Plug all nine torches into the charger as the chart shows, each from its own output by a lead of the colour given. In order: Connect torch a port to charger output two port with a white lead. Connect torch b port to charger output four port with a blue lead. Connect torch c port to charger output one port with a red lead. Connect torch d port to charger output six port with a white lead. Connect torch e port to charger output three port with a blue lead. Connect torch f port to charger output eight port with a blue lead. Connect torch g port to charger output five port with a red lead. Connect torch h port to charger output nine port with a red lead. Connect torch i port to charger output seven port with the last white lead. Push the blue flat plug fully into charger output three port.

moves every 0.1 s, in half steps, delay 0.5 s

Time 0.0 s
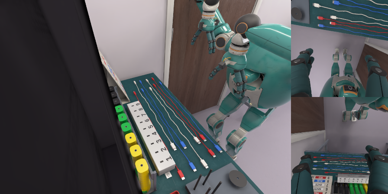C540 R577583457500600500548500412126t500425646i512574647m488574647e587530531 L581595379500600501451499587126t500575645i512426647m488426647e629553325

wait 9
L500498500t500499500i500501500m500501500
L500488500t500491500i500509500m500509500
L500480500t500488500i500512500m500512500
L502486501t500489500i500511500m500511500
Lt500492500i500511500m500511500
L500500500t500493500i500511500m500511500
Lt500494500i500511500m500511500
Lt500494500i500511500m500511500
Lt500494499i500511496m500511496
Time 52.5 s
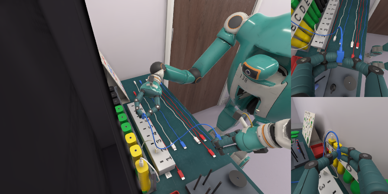C540 R493600341470522407405490529004t500488644i512510646m488509646e568618431 L559612320458579545581511557010t500515629i512487631m488489630e652594278

R493508487 L502500494
hold
R499500502
hold
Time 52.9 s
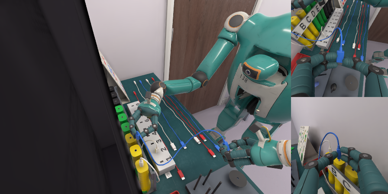C540 R488604322464504407407499536004t500488644i512510646m488509646e569614418 L561612313450570551578511561010t500515629i512487631m488489630e660597278

Rt500527484i500478488
hold
hold
hold
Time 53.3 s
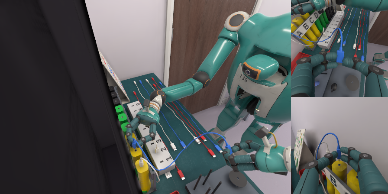C540 R487605319462500408408500538004t500488644i512510646m488509646e570613417 L562612312448568552578512562010t500515629i512487631m488489630e661598278

hold
R502508504501500498500
R503516505503500500500
R503514502503500500500
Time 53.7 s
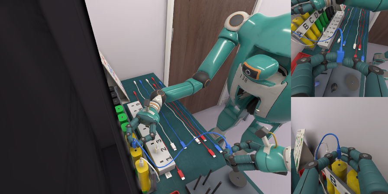C540 R487605320462500408408500538004t500488644i512510646m488509646e570613417 L562612312448568552578512562010t500515629i512487631m488489630e661598278

R500508497
R498506493
R498504493
R498506499
R500512500
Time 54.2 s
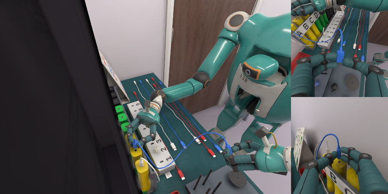C540 R487608320462502408408500538004t500488644i512510646m488509646e570613417 L562612312448568552578512562010t500515629i512487631m488489630e661598278

R500518500
R500522500
hold
R498518499
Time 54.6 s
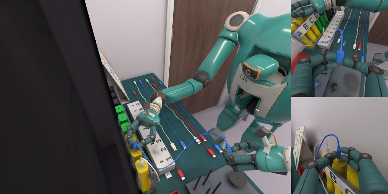C540 R487608319462501408408500538004t500488644i512510646m488509646e570613417 L562612312448568552578512562010t500515629i512487631m488489630e661598278

hold
hold
R500512500t500521490i500483492m500483492
R499506502t500507497i500494498m500494498
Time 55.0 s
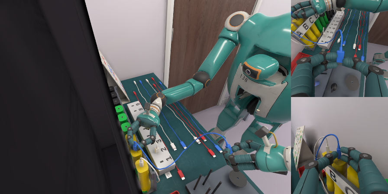C540 R487609319462501408408500538004t500488644i512510646m488509646e570613417 L562612312448568552578512562010t500515629i512487631m488489630e661598278

R498504499t500499500i500501500m500501500
R498500499t500498500i500502500m500502500
R500498497501500498500
R500494497504500498500
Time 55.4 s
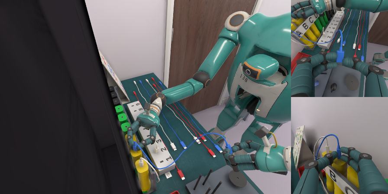C540 R487609319461501408408499539004t500488644i512510646m488509646e570613417 L562612312448568552578512562010t500515629i512487631m488489630e661598278

R499490494507500498500
R501488493505500497500t500498501i500497500m500496500
Ri500496500
Ri500496500m500501500
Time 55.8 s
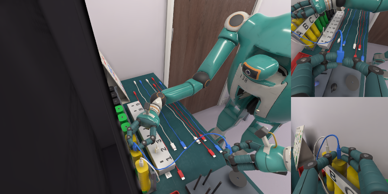C540 R487609319461502408408500539009t500485645i512512646m488511646e570613417 L562612312448568552578512562010t500515629i512487631m488489630e661598278

Ri500496500
Ri500496500
Rt500505499i500497499m500495499
Rt500515494i500491495m500488495
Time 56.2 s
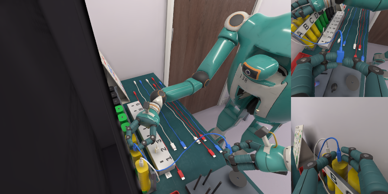C540 R487607318462506408408500539009t500483645i512509646m488511647e569612417 L562612312448568552578512562010t500515629i512487631m488489630e661598278

Rt500515493i500490495m500487495
Rt500516492i500488494m500487494
R500504500t500519491i500486493m500484493
Rt500520490i500485492m500483492
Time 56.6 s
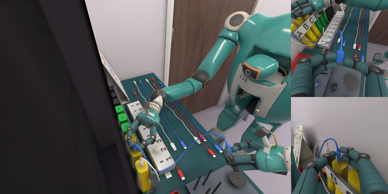C540 R487607318462506408408500538008t500484646i512507647m488511646e569612416 L562612312448568552578512562010t500515629i512487631m488489630e661598278

Rt500521489i500484492m500482492
Rt500524487i500482490m500480490
Rt500526485i500480489m500478489
Rt500527484i500478488m500477488
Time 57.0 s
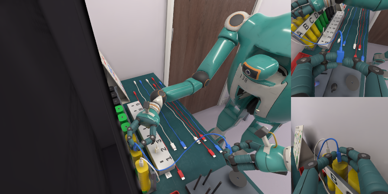C540 R487607318462506408408500539004t500487644i512506646m488510646e569612416 L562612312448568552578512562010t500515629i512487631m488489630e661598278

hold
R502504501496500499500
R500506503487500497500
R499510504485500496500
R500518503492500497500
R499524502
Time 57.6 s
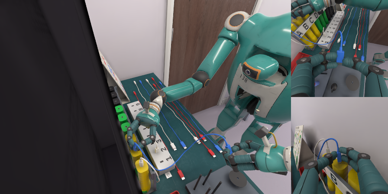C540 R487607318462506408408500539003t500487644i512506645m488509646e569612416 L562612312448568552578512562010t500515629i512487631m488489630e661598278

R500528500
R500528500
R500526500
R500516500
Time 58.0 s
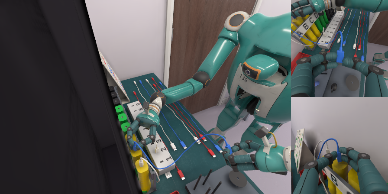C540 R487607319461499408408505539003t500487644i512506645m488509646e570612416 L562612312448568552578512562010t500515629i512487631m488489630e661598278

R502506501
R502500501
hold
R502500501
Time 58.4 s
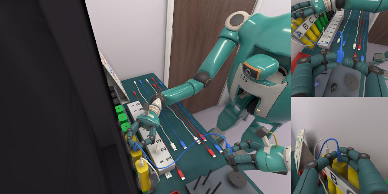C540 R487609319461498408408504539003t500487644i512506646m488509646e570612416 L562612312448568552578512562010t500515629i512487631m488489630e661598278

hold
hold
R500502500t500524487i500481490m500479490
R500504500t500514494i500492496m500490495
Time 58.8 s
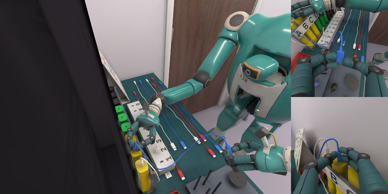C540 R487609319461500408408505539003t500487644i512506646m488509646e570613416 L562612312448568552578512562010t500515629i512487631m488489630e661598278

Rt500501500i500505500m500502500
Rt500495502i500510501m500507501
Ri500510501m500507501
R499504504t500495501m500506500 L499502502
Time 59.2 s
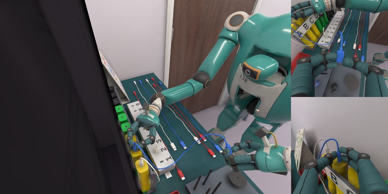C540 R487609319461500408408505538003t500487644i512506646m488509646e570612416 L562612312448568552578512562010t500515629i512487631m488489630e661598278

R505504517t500498500i500502500m500505500 L495502506503498502500
R512504530499498502500 L489502511505496504500
R520502546504494508500t500501500 L482502519506496505500
R527496557510488516500t500496500i500504500m500506500 L477502525509494507500
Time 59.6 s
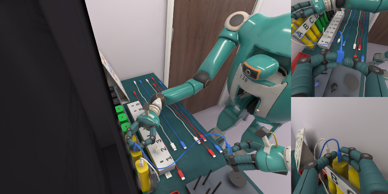C540 R487609318461500408408505538015t500483646i512516647m488515647e570612416 L562612312448568552578512562010t500515629i512487631m488489630e661598278

R530486556517478526500t500493500i500507500m500509499 L471504531513492510500
R531478548523470536500m500505500 L468506534513492513500
R532476543528466542500 L467508535513492513500
R532476538531462545500m500499500 L466508537514492511500
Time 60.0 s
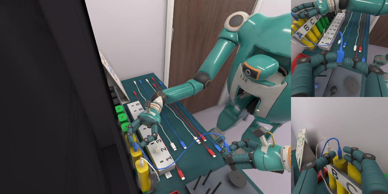C540 R490609324463500407407502537018t500482646i512517646m488519647e572617420 L560612314446565553576512564010t500515629i512487631m488489630e660600279

R531474535533460546500m500499500 L467506535514490511500
R531472535534460547500 L467506535513490513500
R531472535533462546500 L467506535513492513500
R530474533531462548500 L466506537514492511500
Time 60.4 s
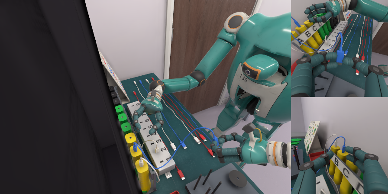C540 R497605335481510402405473516031t500476646i512523647m488525647e567618433 L553613322437555555571511569010t500515629i512488631m488489630e658606284

R530480533530464549500 L468508538514490511500
R530486536527464549500 L467508535513490513500
R529496538525466553500 L467506535513492513500
R527502537522470556500 L466504537514492511500
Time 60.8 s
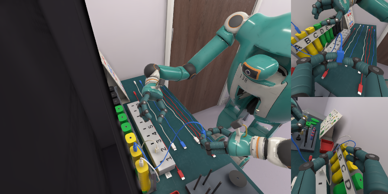C540 R505600343503532405421443479032t500475646i512524647m488524647e556610442 L545614330429543556565510575010t500515629i512488631m488489630e656613291

R526508538518470558500 L466506537513490510500
R528512539517470559500 L466508537513490513500
R528512539517472556500 L469506537513492513500
R528512539517472556500 L469506537514492511500
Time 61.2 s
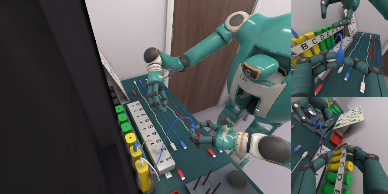C540 R512597352509556418462426445031t500475646i512524647m488524647e549602448 L536615339422529555559507581010t500515629i512488631m488489630e653620300

R526514535517472556500 L466506537514490511500
R523518529516472554500 L466508537511490511500
R516520515511476544500 L470506532511492511500
R509524502508484532500 L473506527511492509500
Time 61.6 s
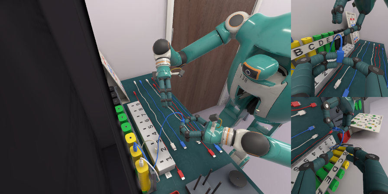C540 R517599360499568426504427432031t500475646i512524647m488524647e547600458 L530616346417518552554504584010t500515629i512488631m488489630e649625310

R501522488506492518500 L481504521508494506500
R497518485504496508500 L487502513505496504500
R496510489
L499500502
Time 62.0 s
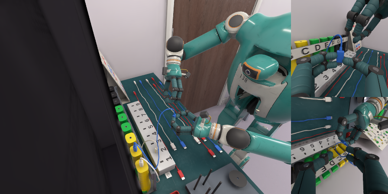C540 R522603366485573433545445430031t500475646i512524647m488524647e548599467 L522616354412505548548500588010t500515629i512488631m488489630e646628320

hold
hold
hold
hold
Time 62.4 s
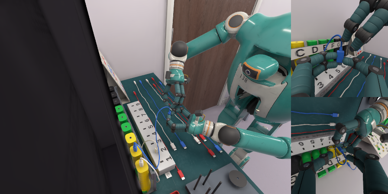C540 R522607364481574435553452430031t500475646i512524647m488524647e548599466 L519617357411501545545497589010t500515629i512488631m488489630e644629325

R500498500 Li500509495m500506498
hold
R500498500
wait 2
R497506490502502501500t500504500i500496500m500496500
R495510481503502502500t500505500i500495500m500495500
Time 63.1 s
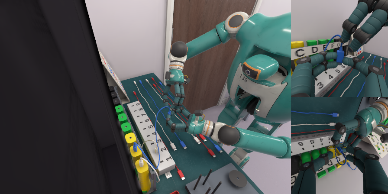C540 R522607364481573435553451430031t500475646i512524647m488524647e548599466 L519617357411501545545497589010t500515629i512488630m488489631e644629325

R490514480t500505500i500495500m500495500
R490516484t500505500i500495500m500495500
R491512488t500505500i500495500m500495500
R491508493t500505500i500495500m500495500
Rt500505500i500495500m500495500
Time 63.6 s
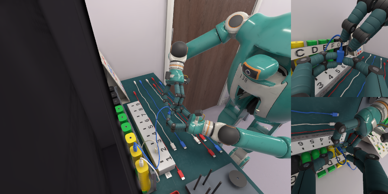C540 R521607362480574435552452429028t500477646i512522647m488523647e547599463 L519617358411501545545497589010t500515629i512488630m488489631e644629325

Rt500505500i500495500m500495500
Rt500505500i500495500m500495500
Rt500505500i500500499m500495500
Rt500505500i500501499m500495500 L500500500
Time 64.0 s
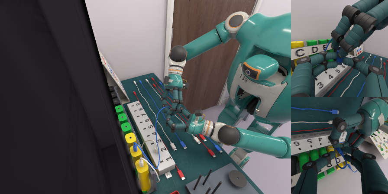C540 R519610359480574436552453429016t500483646i512516647m488517647e547600461 L519617357411501545545497589010t500515629i512488630m488489631e644629325

Rt500505500m500495500
Rt500501500i500499500m500499500
Rt500509495i500491497m500493496
Rt500517490i500484494m500486493
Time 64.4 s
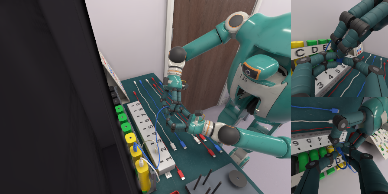C540 R519610359480574436553453429005t500489646i512512647m488511647e547600461 L519617358411501545545497589010t500515629i512488631m488489631e644629325

Rt500521487i500481492m500483491
Rt500520489m500487494
Rt500513493i500487495m500494497
Rt500512494i500488495m500496498
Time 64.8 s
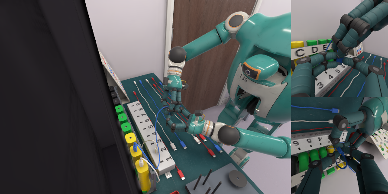C540 R519610359480574436552453429000t500493645i512513646m488507646e547600461 L519617358411501545545497589010t500515629i512488630m488489631e644629325

Ri500488496 Lt500494497i500506497m500505498
Rm500495498 Lt500498499i500502499m500502499
Lt500501500i500499500m500499500
L502500501t500502500i500498500m500498500
L504500498t500503500i500497500m500496500
L512500494t500504500i500495500m500495500
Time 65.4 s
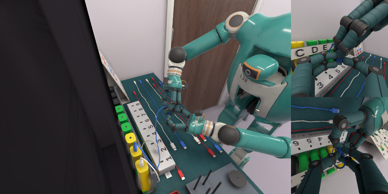C540 R519610359480574436552453429000t500495644i512512646m488502644e547600461 L519617358411501545545497589010t500515629i512488630m488489631e644629325

R498500499500502500500 L524500489t500505500i500494500m500493500
R494502498500506500500e503508492 L540500478498502499500t500502500i500496500
R487502497500514500500 L553500468495502496500t500501500
R477502494500524500500 L557500463487502490500
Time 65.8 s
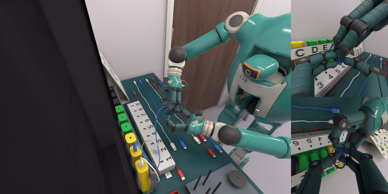C540 R519610359480574436552453429000t500495644i512512647m488502644e547600461 L520617357411501545545497589014t500517629i512486631m488487631e644629325

R469502494500530500500 L555496462481502485500
R462506493498536499500 L547496460475504477500
R458506492497542500500 L542498459470504474500
R456506491499544502500 L539496457468504472500
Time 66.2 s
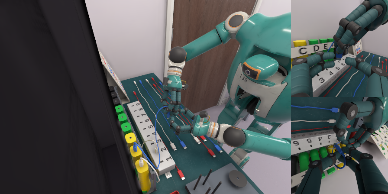C540 R517611359477574437548453426000t500495644i512512647m488502644e548601460 L528617353411503545545498589024t500521629i512480631m488480631e652631321

R456506491499542502500t500514493i500487495m500493497 L539498457469504471500
R461514492500538500500t500516491i500484493m500491496 L538498458468504472500
R466526491498534499500t500512494i500488495m500495498 L538500458467504471500
R477542494499524502500 L537498460467504471500
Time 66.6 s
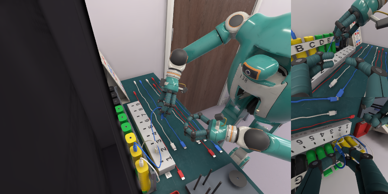C540 R510612358463574443530452418000t500495644i512512647m488502644e548602454 L538617345413522545547506588024t500521629i512480631m488480631e658628312

R484560498499514502500 L535498462468504472500
R493570499500508500500 L533500465473504473500
R497568500 L529500469476504476500
R500552500 L523500477481504482500
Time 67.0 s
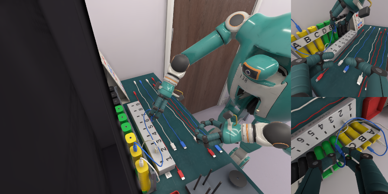C540 R500614356448574457504452413000t500495644i512512647m488501644e549602446 L547617335422550538552517584024t500521629i512480631m488480631e657620299

R500534500 L514498486487502490500
R500516500
L501500498498500499500
hold
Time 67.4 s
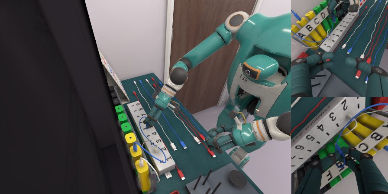C540 R497627356444573462495451413000t500495644i512512647m488502644e553608445 L555618326435571526558525577024t500521629i512480631m488480631e654610289

hold
R505506504502498497500
R509512505503496492500
R503512502
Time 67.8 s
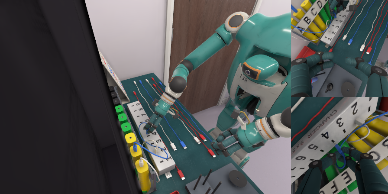C540 R497634356443573462495451413000t500495644i512512647m488502644e554609446 L558618323440577521561527575024t500521629i512480631m488480631e653608287

R494508501
R494506498
R494506498
R498506499
R504506501
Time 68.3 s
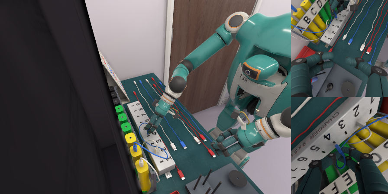C540 R498635356447576462495453412000t500495644i512512647m488502644e554609446 L558618323440577521561527575024t500521629i512480631m488480631e653608287

R502508501
R497510500t500513493i500487495m500494497
R497512500t500516491i500484493m500491495
R500512503t500519489i500482492m500489494
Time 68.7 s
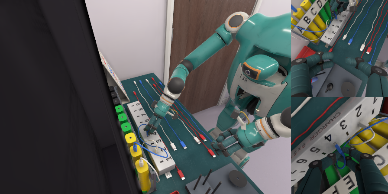C540 R497637356447576462495453412000t500495644i512512647m488502644e554609446 L558618323440577521561527575024t500521629i512480631m488480631e653608287

R500512503t500521487i500479491m500487493
Rt500523485i500477489m500485492
Rt500525483i500475488m500483490
hold
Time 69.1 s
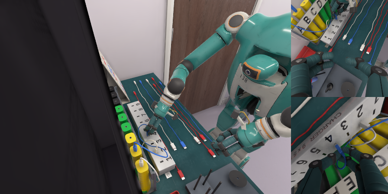C540 R497638356446575462495452412000t500496644i512513647m488502644e555610446 L558618323440577521561527575024t500521629i512480631m488480631e653608287

hold
R498514503498500496500m500484491
R495520503493498492500
R495524503495500493500
